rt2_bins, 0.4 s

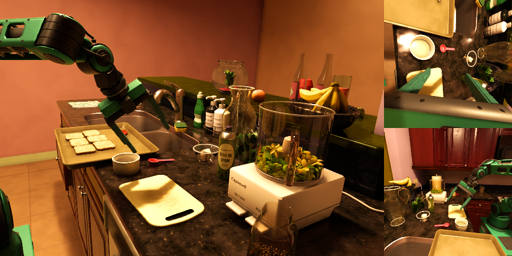R 688 39 140, 56 7 -82, 82 -18 54, 110. Camera 348 -684 394, 54 79 -27, 83 -56 4

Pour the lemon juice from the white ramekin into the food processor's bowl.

0 117 145 116 185 146 129 36
